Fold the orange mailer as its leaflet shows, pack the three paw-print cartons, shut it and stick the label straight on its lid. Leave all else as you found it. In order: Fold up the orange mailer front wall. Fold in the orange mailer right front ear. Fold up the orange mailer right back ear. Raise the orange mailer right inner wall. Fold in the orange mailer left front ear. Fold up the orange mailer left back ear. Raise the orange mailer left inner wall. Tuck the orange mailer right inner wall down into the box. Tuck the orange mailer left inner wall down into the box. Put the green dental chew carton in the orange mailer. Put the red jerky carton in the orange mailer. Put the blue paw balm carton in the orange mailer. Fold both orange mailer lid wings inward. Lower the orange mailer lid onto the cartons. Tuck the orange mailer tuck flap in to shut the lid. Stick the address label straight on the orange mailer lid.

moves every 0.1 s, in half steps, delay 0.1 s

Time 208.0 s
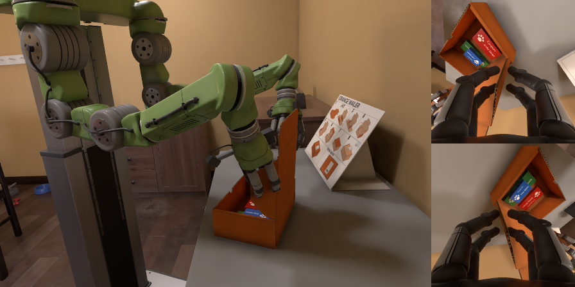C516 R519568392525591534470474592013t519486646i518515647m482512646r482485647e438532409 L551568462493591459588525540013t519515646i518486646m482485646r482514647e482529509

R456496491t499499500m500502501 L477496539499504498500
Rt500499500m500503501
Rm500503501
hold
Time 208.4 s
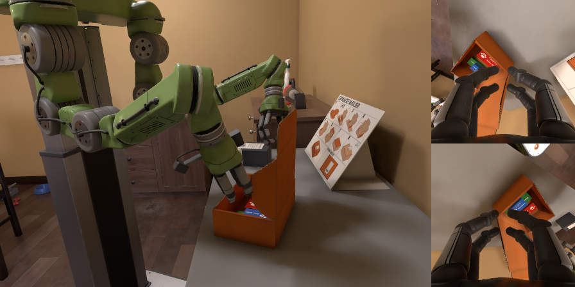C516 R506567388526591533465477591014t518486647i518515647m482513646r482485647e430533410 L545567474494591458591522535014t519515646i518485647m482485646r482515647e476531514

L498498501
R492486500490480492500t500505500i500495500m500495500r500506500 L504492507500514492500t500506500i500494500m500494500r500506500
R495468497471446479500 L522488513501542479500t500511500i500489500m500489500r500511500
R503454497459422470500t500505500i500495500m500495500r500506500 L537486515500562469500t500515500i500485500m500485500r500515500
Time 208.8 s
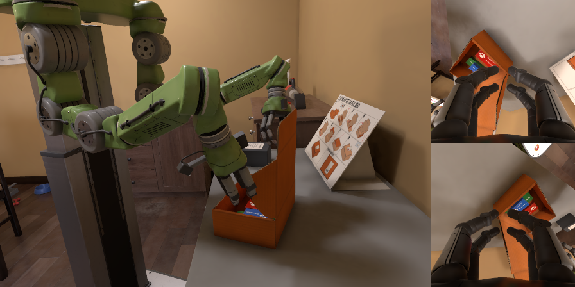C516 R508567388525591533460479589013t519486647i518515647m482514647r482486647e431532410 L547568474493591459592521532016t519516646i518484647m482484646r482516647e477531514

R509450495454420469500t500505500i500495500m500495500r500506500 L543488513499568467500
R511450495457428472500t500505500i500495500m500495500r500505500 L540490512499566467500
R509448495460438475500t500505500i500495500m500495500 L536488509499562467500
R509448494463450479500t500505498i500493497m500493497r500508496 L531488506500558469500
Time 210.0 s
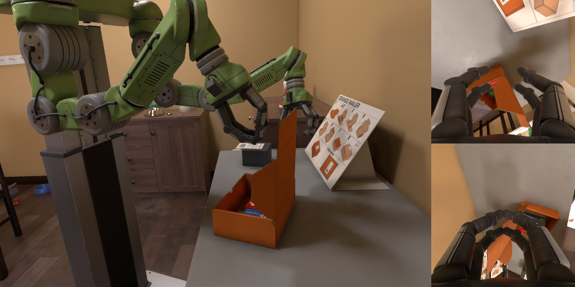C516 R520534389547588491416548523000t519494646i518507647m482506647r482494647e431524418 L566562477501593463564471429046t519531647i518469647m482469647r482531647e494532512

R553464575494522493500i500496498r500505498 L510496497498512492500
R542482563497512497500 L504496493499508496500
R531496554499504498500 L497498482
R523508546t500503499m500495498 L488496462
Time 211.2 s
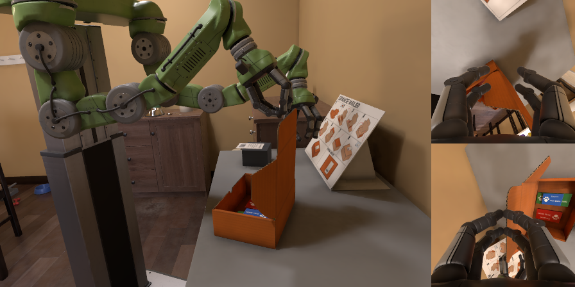C516 R537529413548585479422553534000t519494646i518507646m482507646r482494646e443521428 L565562465501593462555468423046t519531647i518469647m482469647r482531647e494532507

Rt500502499
hold
Ri500497498
hold
R496504501500502500500
R494514500500504500500
R490518501500504500500r500504498e499520502 Le502498499
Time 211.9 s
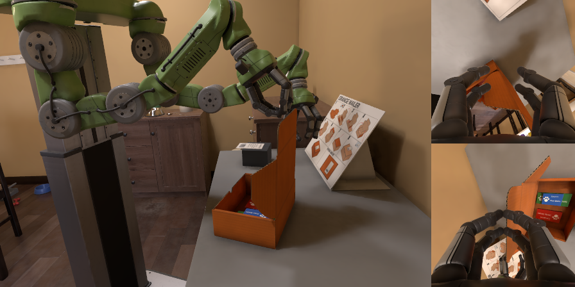C516 R536530413548585478423553535000t519494646i518507646m482507646r482494646e443522428 L565562465501593462555468423046t519531647i518469647m482469647r482531647e494532507

R486514504e499522502 Le502496499
R483510507e495520503 Le502496499
R480508510e490516503 Le502494499
R480510510m500497498r500505498
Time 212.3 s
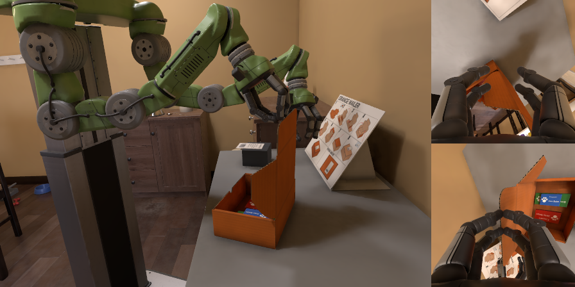C516 R534532413548585477423553536000t519494646i518507646m482506646r482494646e442525429 L565562465501593462555468423046t519531647i518469647m482469647r482531647e494532507

R479514508
R481518507
R483522507m500497499
R483526507i500496499r500506498
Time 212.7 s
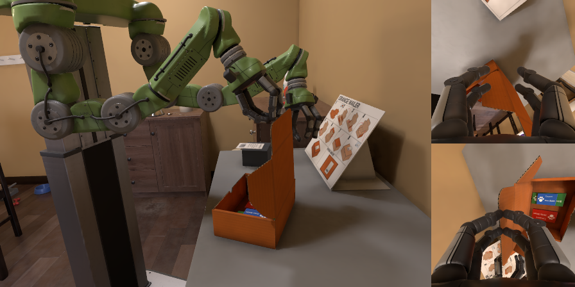C516 R530533415549584477424554536000t519494646i518507646m482506645r482492646e439527429 L564561465501593462555468423046t519531647i518469647m482469647r482531647e494532507

R483530507t500507497i500490496m500491496r500513495
R478536510t500509497i500489496m500490496r500515495
R469544515t500510496i500488495m500489495r500516494
R465554516t500510496i500487494m500488495r500518493
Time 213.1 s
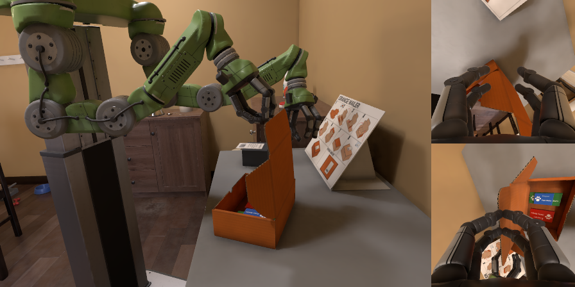C516 R526534417550583477425555536000t519494646i518506646m482504645r482492646e435529430 L564561465501593462555468423046t519531647i518469647m482469647r482531647e494531507

R465558516t500511495i500485493m500487494r500519492
R471540514t500512495i500484492m500484492r500519491
R474538511t500513494i500482491m500483491r500520490
R481542507i500481490m500481490r500521489
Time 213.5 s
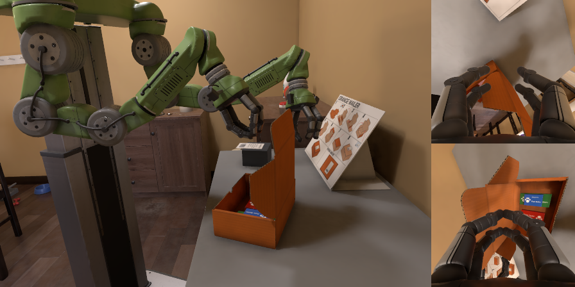C516 R520544420548585478423553536000t519495646i518506646m482505646r482494646e426536431 L565562465501593462555468423046t519531647i518469647m482469647r482531647e494532507

R489546505t500514493i500479490m500479490r500523489
R498550501t500515492i500478488m500478488r500524487
R507550494t500516492i500477488m500477488r500525487
R514546490t500510495i500486493m500486493r500516492
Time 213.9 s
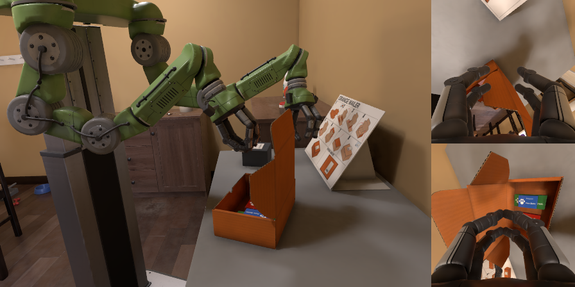C516 R518555421548585478423553536000t519496646i518506646m482505646r482494647e422542431 L564561465501593462555468423046t519531647i518469647m482469647r482531647e494532507

R520544490t500502499i500496498m500496498r500505497
R516532491i500497498m500497498
R507516494t500502498r500505497
Rt500502498i500496498
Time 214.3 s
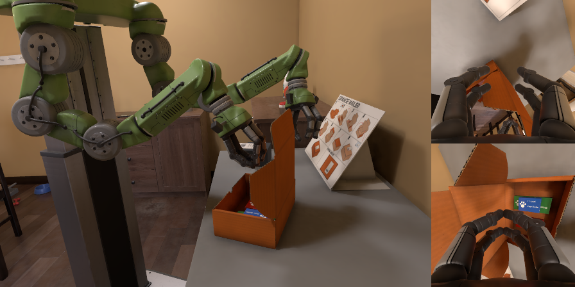C516 R522563419547585478423553536000t519495646i518507646m482506646r482494647e423545430 L565562465501593462555468423046t519531647i518469647m482469647r482531647e494532507

hold
Rm500496498r500505498
hold
hold
R494466508501500502500t500501499i500498499m500498499r500503498
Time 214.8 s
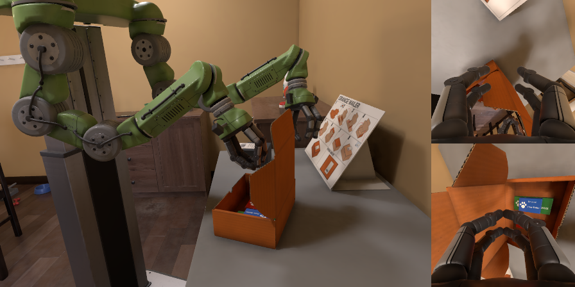C516 R522563419548585478423553536000t519494646i518507646m482506646r482494647e423545430 L564562465501593462555468423046t519531647i518469647m482469647r482531647e494532507

R492432515503500505500t500494500i500505500m500505500r500495499
R494414516504500507500t500487501i500512501m500513501r500487500
R499416513505500509500t500487501i500514501m500515501r500485501
R506412509505500511500i500510501m500511501r500489501e559438503
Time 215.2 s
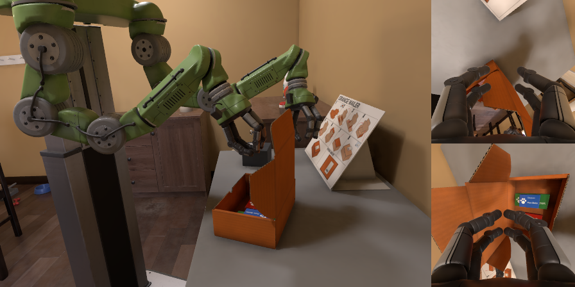C516 R521552422545587479422550537007t519488646i518511646m482511646r482489646e427539431 L564562465501593462555468423046t519531647i518469647m482469647r482531647e494532507

R514410507506500513500i500504500m500505500r500495500e569430502 Le504508499
R523420502506500515500m500501500r500499500e570428500 Le506510498
R528436497508500514500t500501500m500499500r500501500
R530458490508500514500
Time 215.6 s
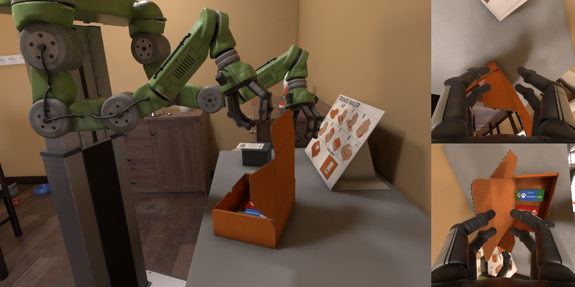C516 R525533423536592483417540539025t519480647i518520647m482521647r482479647e443521431 L565561465502593462555468423046t519531647i518469647m482469647r482531647e494533507

R531480485506500513500
R536490480505500511500
R536494480506500509500i500499500m500499500r500501500
R524496487503500505500
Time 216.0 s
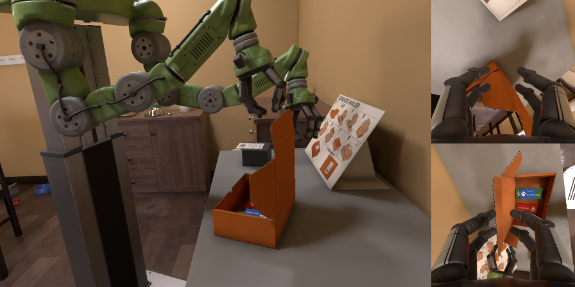C516 R532529420526596487413529541024t519481646i518520647m482520647r482480647e453512428 L564562465502593462555468423046t519531647i518469647m482469647r482531647e494533507

Re509488495 Le504500499
hold
hold
hold
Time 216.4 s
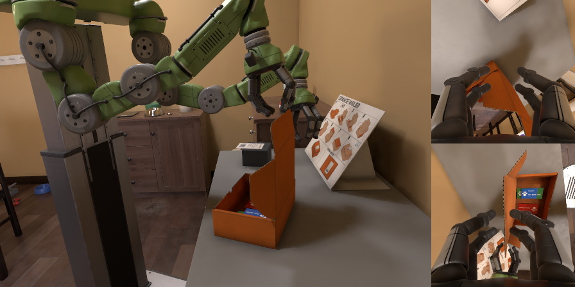C516 R535529419525596488413527541023t519481646i518519647m482519647r482481647e453510428 L565562465501593462555468423046t519531647i518469647m482469647r482531647e494533507

hold
hold
hold
R498498499
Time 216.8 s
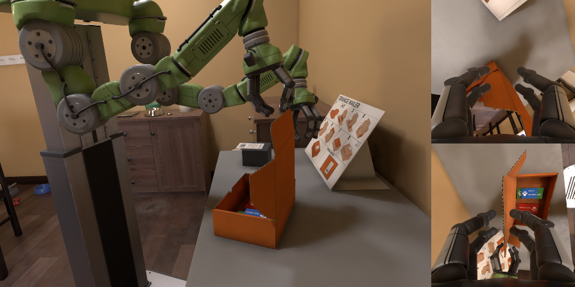C516 R535529419525596488413528541023t519481646i518519647m482519647r482481647e454510428 L564562465501593462555468423046t519531647i518469647m482469647r482531647e494533507

hold
hold
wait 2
R499512496502500501500
R499522496
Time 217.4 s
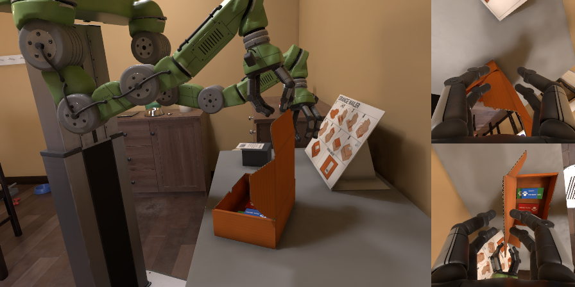C516 R535529419525596488413528541023t519481646i518519647m482519647r482481647e454510428 L565562465501593462555468423046t519531647i518469647m482469647r482531647e494533507

R499528496501500502500
R499528498501500502500
R499530498501500504500
R499526498
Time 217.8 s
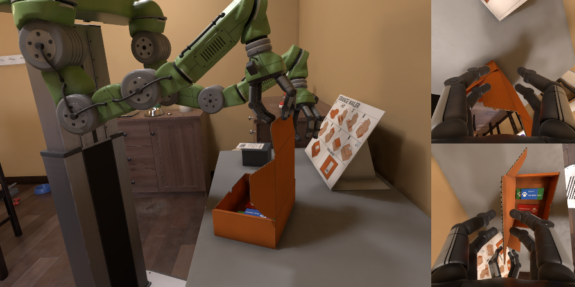C516 R535534418523597489413526541023t519481646i518519647m482519647r482481647e454513428 L565562465501593462555468423046t519531647i518469647m482469647r482531647e494533507

R499514498
R498504499
hold
hold
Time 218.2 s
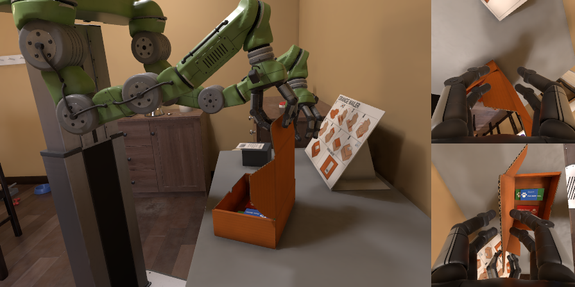C516 R536538418522597489412525541023t519481646i518519647m482519647r482481647e454515427 L565562465501593462555468423046t519531647i518469647m482469647r482531647e494533507

Rt500503500i500497500m500497500r500503500
Rt500505500i500495500m500495500r500505500
Ri500495500m500495500r500505500
Rt500505500i500495500m500495500r500505500
Rt500505500i500495500m500494500r500505500
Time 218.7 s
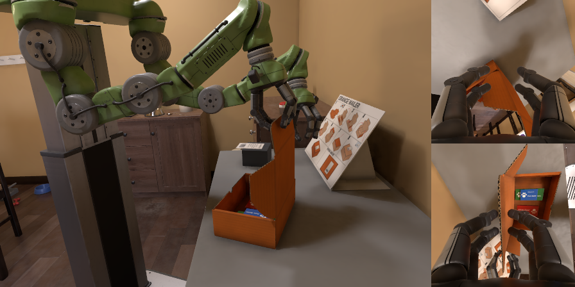C516 R536538418522597489412525541013t519485646i518515647m482515647r482485647e454515427 L565562465501593462555468423046t519531647i518469647m482469647r482531647e494533507

Rt500505500i500495500m500494500r500505500
Rt500505500i500495500m500494500r500505500
Rt500505500i500495500m500494500r500505500
Rt500503500i500495500m500495500r500505500
